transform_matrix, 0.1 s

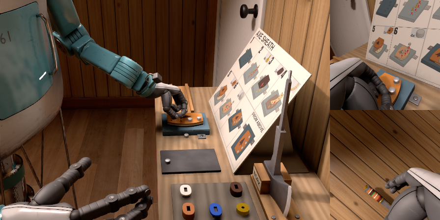R 416 -239 253, 45 89 9, 89 -45 5, 96, tips 15 -12 123, 21 106 124, 4 106 125. L 398 328 50, 52 -16 -84, -28 -96 0, 0, tips 18 -40 107, 19 -52 108, 6 -44 74. Base. Camera 584 -595 552, -22 86 -45, 97 25 -1
right matrix: -0.080 0.891 0.447 0.416 -0.057 -0.452 0.890 -0.239 0.995 0.045 0.087 0.253; gripper: 0.096; thumb: 0.015 -0.012 0.123; index: 0.021 0.106 0.124; middle: 0.004 0.106 0.125
left matrix: 0.803 -0.284 0.523 0.398 -0.236 -0.959 -0.158 0.328 0.547 0.004 -0.837 0.050; gripper: 0.000; thumb: 0.018 -0.040 0.107; index: 0.019 -0.052 0.108; middle: 0.006 -0.044 0.074
base: 0.000 0.000 0.000

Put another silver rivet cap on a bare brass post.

right matrix: -0.080 0.891 0.447 0.416 -0.057 -0.452 0.890 -0.239 0.995 0.046 0.087 0.253
left matrix: 0.816 -0.317 0.482 0.399 -0.273 -0.948 -0.162 0.326 0.509 0.000 -0.861 0.050; gripper: 0.005; thumb: 0.018 -0.031 0.107; index: 0.018 -0.063 0.108; middle: 0.006 -0.044 0.075
